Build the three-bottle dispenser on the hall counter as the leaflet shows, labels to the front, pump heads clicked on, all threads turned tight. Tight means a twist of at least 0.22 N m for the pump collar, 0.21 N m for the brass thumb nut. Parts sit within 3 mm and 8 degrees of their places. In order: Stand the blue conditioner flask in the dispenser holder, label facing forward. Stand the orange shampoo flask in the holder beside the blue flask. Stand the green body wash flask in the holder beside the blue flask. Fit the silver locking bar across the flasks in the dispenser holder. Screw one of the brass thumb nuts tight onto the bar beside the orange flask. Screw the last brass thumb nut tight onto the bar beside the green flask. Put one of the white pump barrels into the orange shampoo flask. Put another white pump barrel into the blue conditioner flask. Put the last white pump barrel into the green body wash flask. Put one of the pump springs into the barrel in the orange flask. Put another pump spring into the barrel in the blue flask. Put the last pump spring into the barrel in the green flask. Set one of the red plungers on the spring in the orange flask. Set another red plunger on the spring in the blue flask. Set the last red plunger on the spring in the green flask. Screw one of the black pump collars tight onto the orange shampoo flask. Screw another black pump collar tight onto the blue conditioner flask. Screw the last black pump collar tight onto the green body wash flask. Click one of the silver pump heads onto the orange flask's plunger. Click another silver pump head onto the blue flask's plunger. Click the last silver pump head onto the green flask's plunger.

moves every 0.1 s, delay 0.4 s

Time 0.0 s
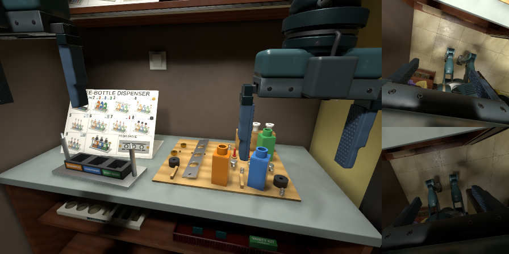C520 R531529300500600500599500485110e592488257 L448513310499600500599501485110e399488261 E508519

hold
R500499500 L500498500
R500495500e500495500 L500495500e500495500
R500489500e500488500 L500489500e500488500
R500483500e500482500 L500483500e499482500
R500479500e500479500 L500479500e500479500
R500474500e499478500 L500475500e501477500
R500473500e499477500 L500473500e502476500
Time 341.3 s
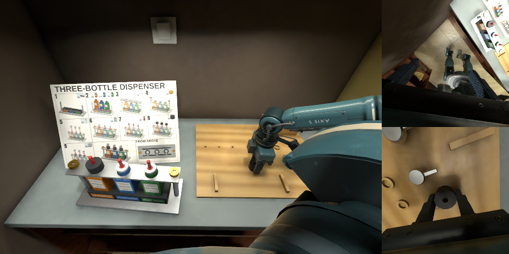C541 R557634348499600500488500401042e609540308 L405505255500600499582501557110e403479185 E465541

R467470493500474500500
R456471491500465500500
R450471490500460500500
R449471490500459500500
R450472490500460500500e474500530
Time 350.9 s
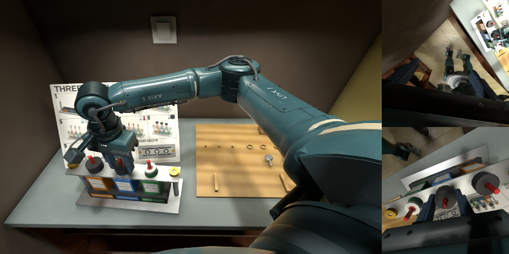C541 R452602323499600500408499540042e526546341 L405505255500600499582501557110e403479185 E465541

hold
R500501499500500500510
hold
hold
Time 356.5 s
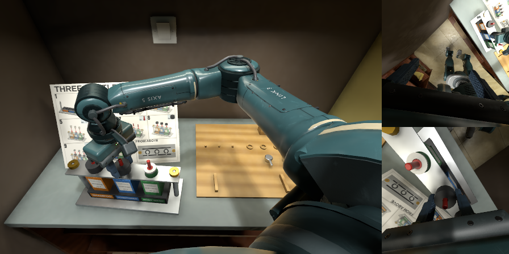C541 R452603323499600500446500416042e525545341 L405505255500600499582501557110e403479185 E465541

R500501499500558501500e500501500
R500501499500558501500
R500501499500557501500
R500501499500555501500
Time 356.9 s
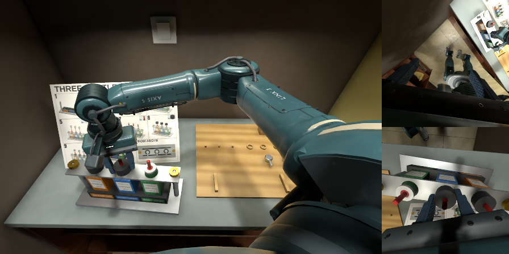C541 R452603323500600500402500482042e525546341 L405505255500600499582501557110e403479185 E465541

R499501499500535501500
R499501499500514500500
hold
hold
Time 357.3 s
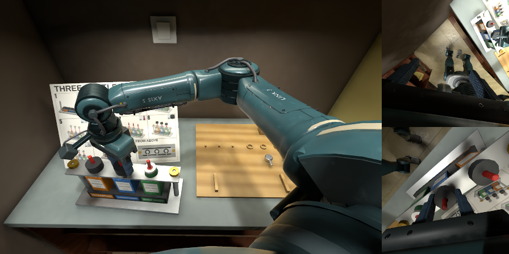C541 R452603323500600500420500560042e526547341 L405505255500600499582501557110e403479185 E465541

R500500500500500500500
hold
hold
hold
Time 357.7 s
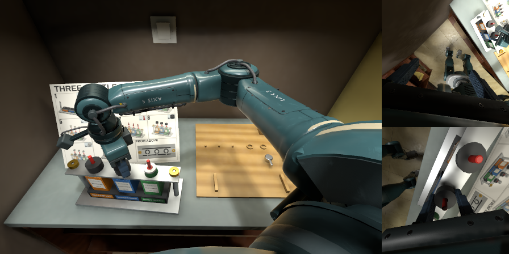C541 R452603323500600500443500582042e525547341 L405505255500600499582501557110e403479185 E465541

R500500500500500500510
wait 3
R500500500500498500500
R499500500500480500500
R499500500500457500500
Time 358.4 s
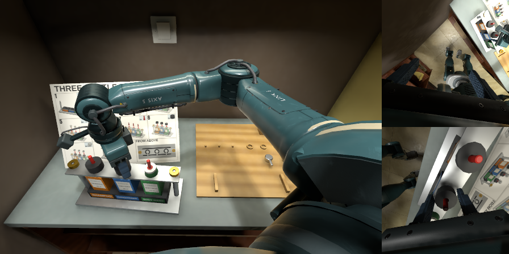C541 R452603323500600500443500582052e526547341 L405505255500600499582501557110e403479185 E465541

R500500500500444500500
R500500500500440500500
R500500500500440500500
R500500500500439500500
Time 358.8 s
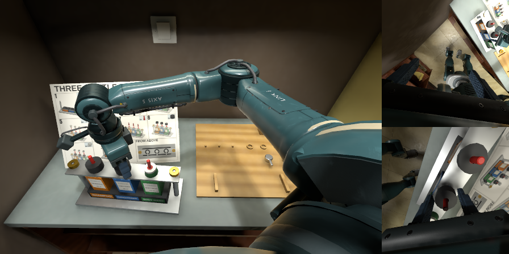C541 R452603323500600500429500570052e525547341 L405505255500600499582501557110e403479185 E465541

R500500500500440500500
R500500500500441500500
R500500500500440500500
R500500500500440500500
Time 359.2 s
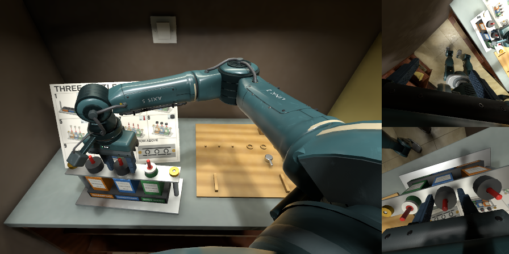C541 R452603323499600500400499492052e526546341 L405505255500600499582501557110e403479185 E465541

R500500500500440500500
R500500500500440500500
R500500500501441500500
R500500500501441500500
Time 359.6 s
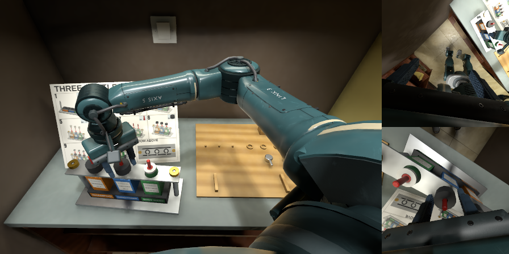C541 R452603323499600500440499420052e526546341 L405505255500600499582501557110e403479185 E465541

R500500500500440500500
R500500500500440499500
R500500500500440499500
R500500500500440500500
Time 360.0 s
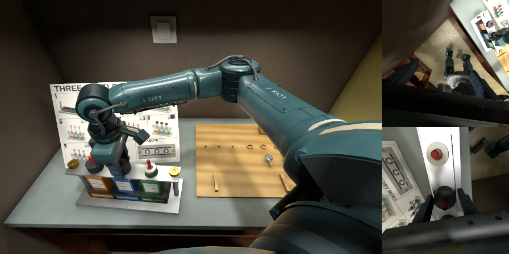C541 R452603323499600500521500402052e526545341 L405505255500600499582501557110e403479185 E465541

R500500500500440500500e499496500
R500500500500441500500
R500500500500440500500
R500500500500441500484
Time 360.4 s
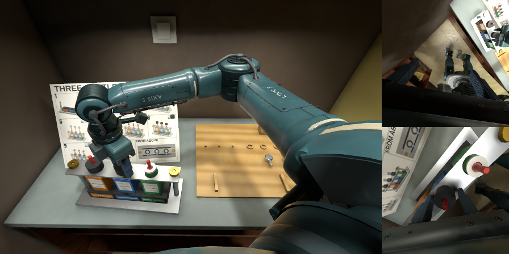C541 R452603323499600500582500443052e525544341 L405505255500600499582501557110e403479185 E465541

R500500500500459500500
R500500500500481500500
hold
R500500500500502500500
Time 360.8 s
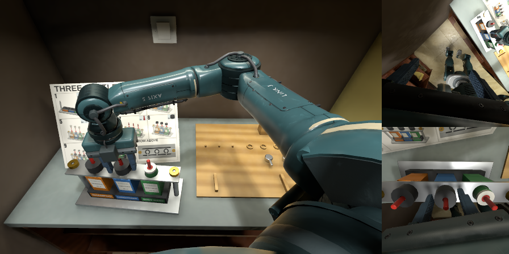C541 R452603323499600500594501534052e526543341 L405505255500600499582501557110e403479185 E465541

R500500500500519500500
R500500500500540500500
R500501499500553500500
R500501499500556500500e500500500
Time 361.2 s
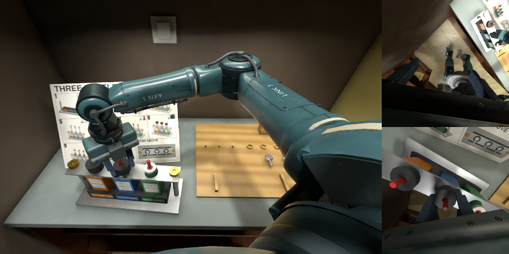C541 R452603323499600499581501558042e526543341 L405505255500600499582501557110e403479185 E465541

R501501499499556500500
R501501500499557500500
R501501499499557500500
R501501499499557500500
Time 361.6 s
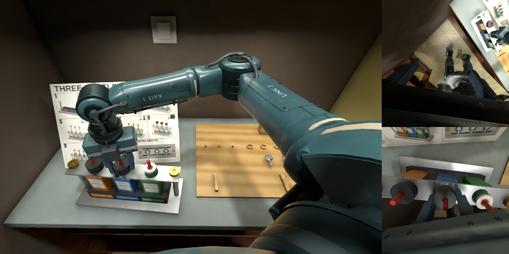C541 R451603323499600500599501515042e526544341 L405505255500600499582501557110e403479185 E465541

R501501499499556500500
R501501499499557500500e500500500
R501501499499558500500
R501501499499558500500
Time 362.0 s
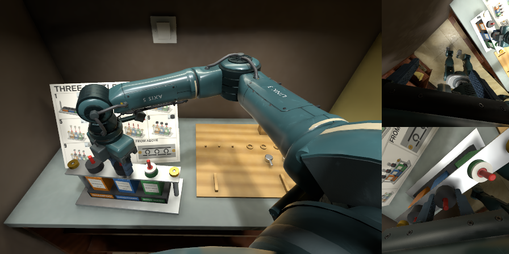C541 R451603323498600500579501439042e526544341 L405505255500600499582501557110e403479185 E465541

R501501499499556500500
R501501498499556500500
R501501498500557500500
R501501498500555500500e500501500
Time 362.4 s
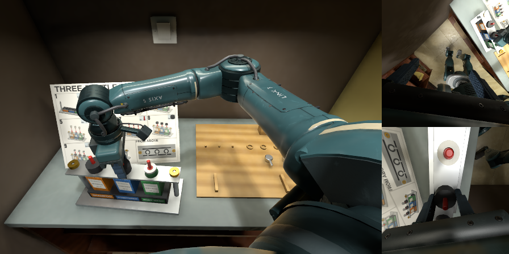C541 R451604324499600500500500400042e526545341 L405505255500600499582501557110e403479185 E465541

R501501498500541500500
R501501498500521500500
R500501498500509500500
R500501498500506500500
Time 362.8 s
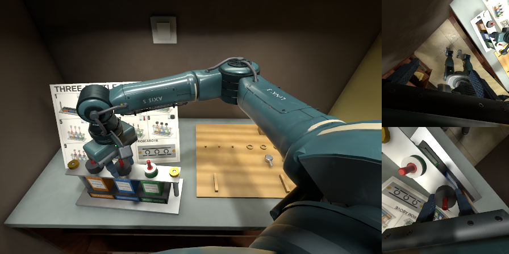C541 R451604324499600500428499431042e526547341 L405505255500600499582501557110e403479185 E465541

R500501498500505500500
R500501498500505500500
R500501498500509500500
R500501498500514500500
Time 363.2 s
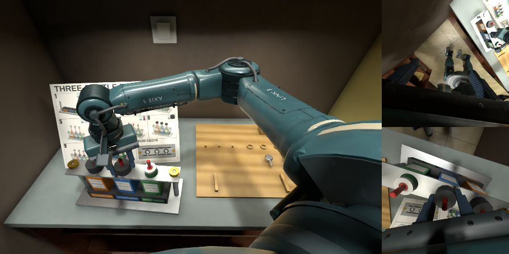C541 R451604324499600500410499456042e526546341 L405505255500600499582501557110e403479185 E465541

R500501498500517500500
R500501498500517500500
R500501498500517500500
R500501498500517500500
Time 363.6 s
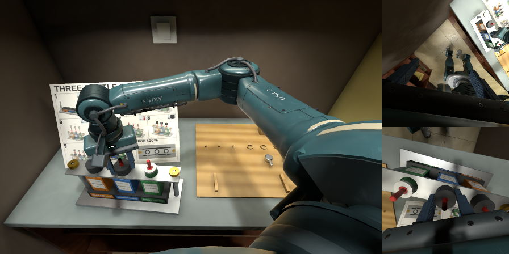C541 R451604324499600500406499465042e526547341 L405505255500600499582501557110e403479185 E465541

R500501498500517500500
R500501498500517500500
R500501498500517500500
R500501498500517500500
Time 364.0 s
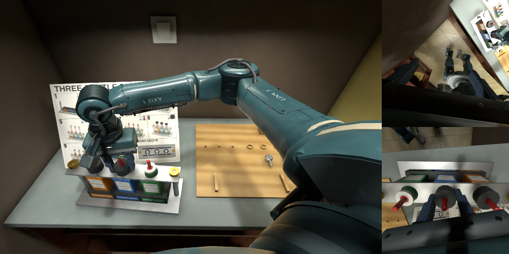C541 R452604324499600500400499492042e526547341 L405505255500600499582501557110e403479185 E465541

R500501498500517501500
R500501498500518501500e500499500
R500501498500518500500
R500501498500517500500
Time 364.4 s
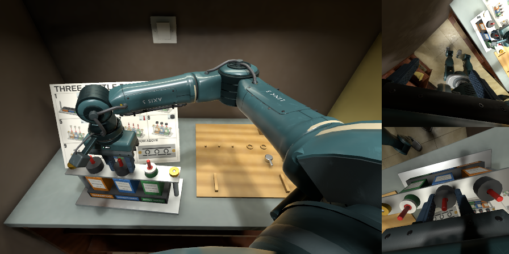C541 R452604324500600500401500517042e526548341 L405505255500600499582501557110e403479185 E465541

R500501498500517501500
R500500500500496500500
hold
hold
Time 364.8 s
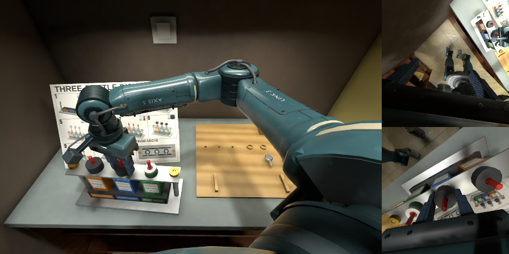C541 R452604324500600500408500538042e526548341 L405505255500600499582501557110e403479185 E465541

hold
hold
R501500501500504499500
R501500501500508499500
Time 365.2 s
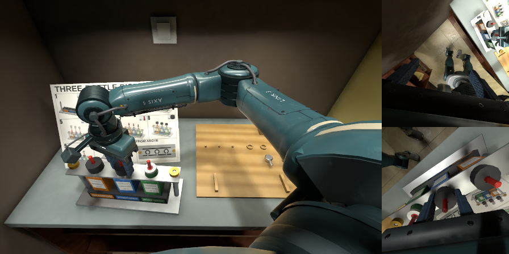C541 R451604323499600500409499541041e526548341 L405505255500600499582501557110e403479185 E465541

R501500500500509500500
R500500499500509500500
hold
R500500500500503499500
hold
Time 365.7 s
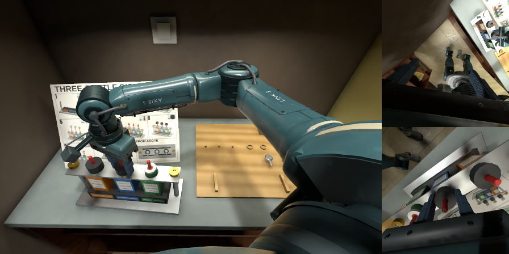C541 R451604324499600500412499547041e526548341 L405505255500600499582501557110e403479185 E465541

hold
hold
R501500500500503500500
R501500500500504500500
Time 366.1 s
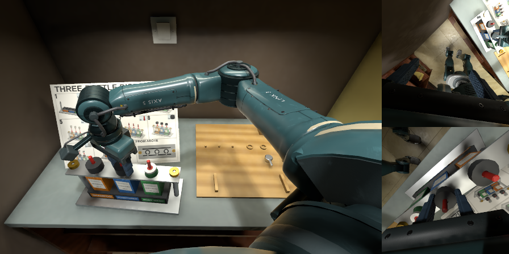C541 R451604324499600500415499552041e526548341 L405505255500600499582501557110e403479185 E465541

R501500500500505500500
R501500500500506500500
hold
hold
hold
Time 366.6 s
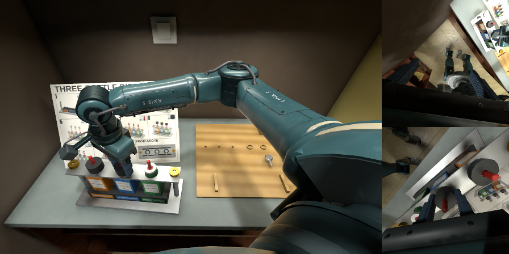C541 R451604324499600500416499554041e526548341 L405505255500600499582501557110e403479185 E465541

hold
hold
R501500501500502500512
hold
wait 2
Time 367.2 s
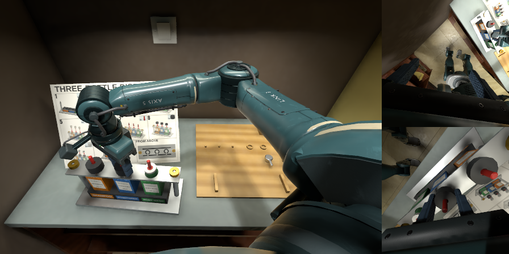C541 R451604323499600500418499557041e526548341 L405505255500600499582501557110e403479185 E465541

hold
hold
R500484499
R501467500500499500500
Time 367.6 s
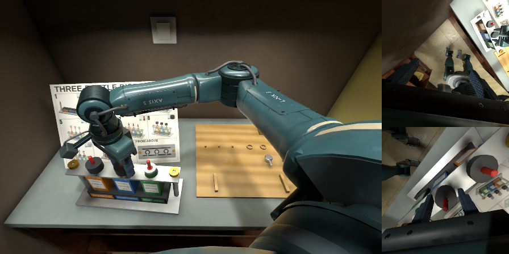C541 R452604324499600500419499558053e526548341 L405505255500600499582501557110e403479185 E465541

R508452502500495500500
R520450504500488499500
R540466508500477500500
R558487510500466500500
R568504512500462499500
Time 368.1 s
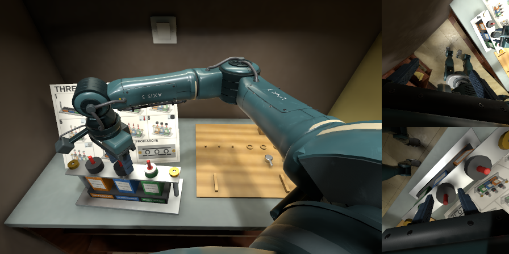C541 R452595324499600500418499557053e527543342 L405505255500600499582501557110e403479185 E465541

R569510512500460499500
R567514511499460499500
R567517511499461499500
R567518511500461499500
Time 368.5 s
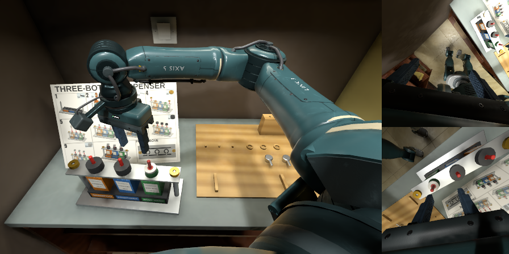C541 R467584326499600501405499531053e540539344 L405505255500600500582501557110e403479185 E465541

R566518511500461499500
R566519510500461499500
R566520510500462499500
R566519508500462499500
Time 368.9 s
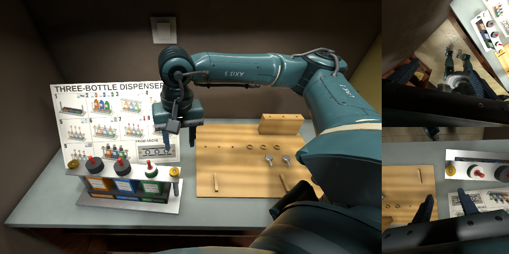C541 R495589331499600500403499475053e571542339 L405505255500600500582501557110e403479185 E465541

R566519506500461499500
R566519503499460500500e538487445
R567519501499460500500e531487444
R568519498500461500500e525488443
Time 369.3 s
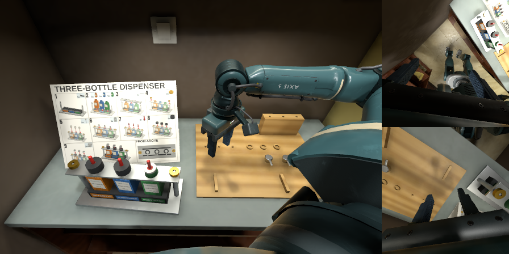C541 R522597336499600500431499428053e597542322 L405505255500600499582501557110e403479185 E465541

R567519496500461499500
R566519495500461499500
R567519495500460500500
R566519495500461500500e505490466
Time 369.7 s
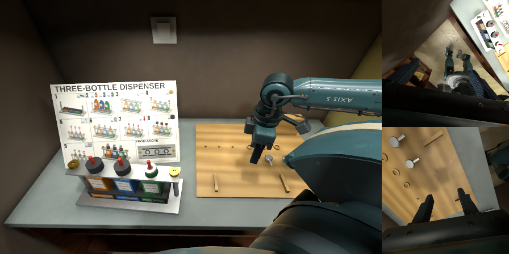C541 R550605338499600500479499402053e614536299 L405505255500600499582501557110e403479185 E465541

R563518495500462500500e503495474
R557517495500466499500e502498481
R548515496500471499500e501501488
R535513497500479500500e500502496
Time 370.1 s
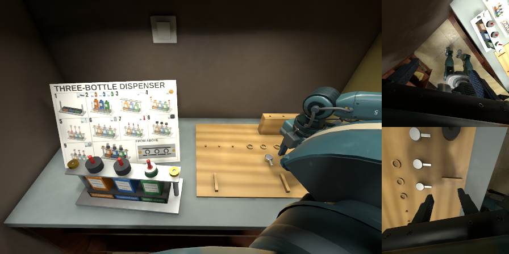C541 R581614336499600500539501408053e620529276 L405504255500600499582501557110e403479185 E465541

R522511498499486500500e500501500
R511507499500493499500
R503503500500497499500
R500500500
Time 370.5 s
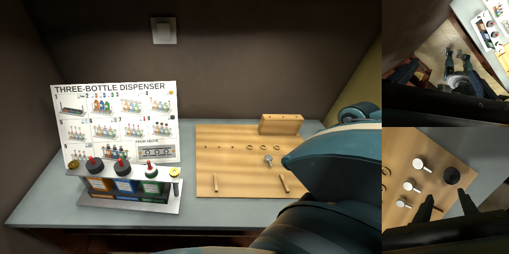C541 R601621334499600500573501432053e620529270 L405505255500600499582501557110e403479185 E465541

R500499500500500500500
hold
hold
hold
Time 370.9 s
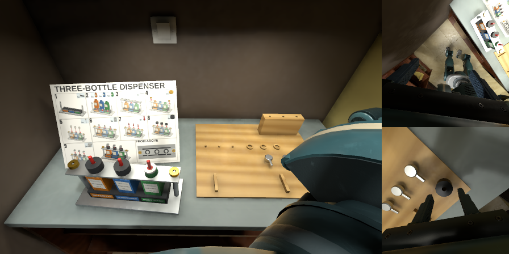C541 R608623334500600500581500442053e620529270 L405505255500600500582501557110e403479185 E465541

R499513503
R500525505500500501500
R500527504
R500522501
R500512500
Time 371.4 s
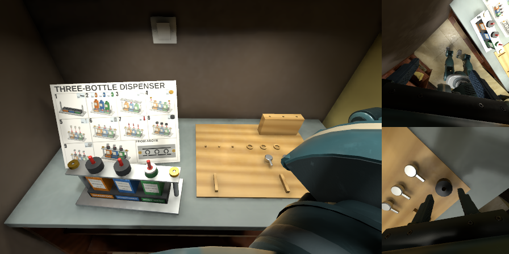C541 R608623334500600500581500442053e620529270 L405505255500600499582501557110e403479185 E465541

hold
R500500500
R500500500500500500480
R500500500
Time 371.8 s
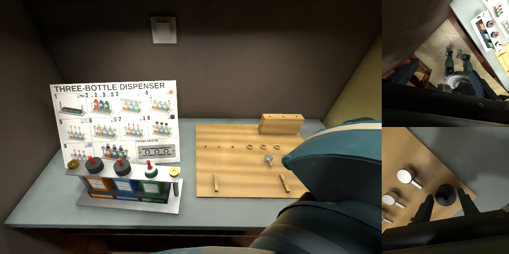C541 R607633335499600500581501442053e620532276 L405505255500600499582501557110e403479185 E465541

hold
hold
hold
hold
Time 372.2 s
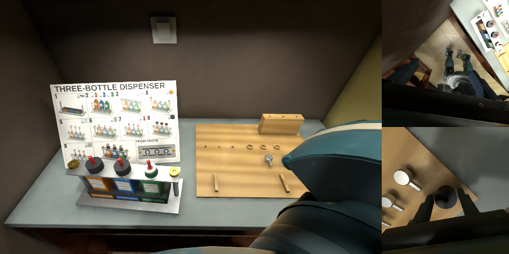C541 R608634335499600500581501442047e620532277 L405505255500600499582501557110e403479185 E465541

R491490500500496500500e501501494
R481479501500492500500
R465472503500485500500
R451473503500480500500
R442475504500476500500e498500513
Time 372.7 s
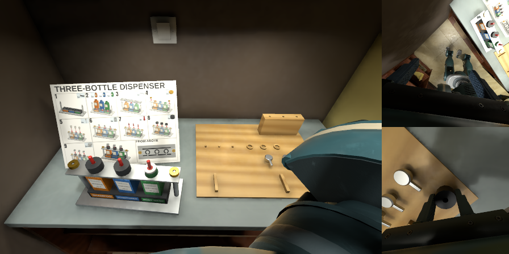C541 R607634335499600500581501442041e620532276 L405505255500600499582501557110e403479185 E465541

R439478504500475500500e498505518
R438478505500474500500
R439479504500474500500
R438480504500474501500
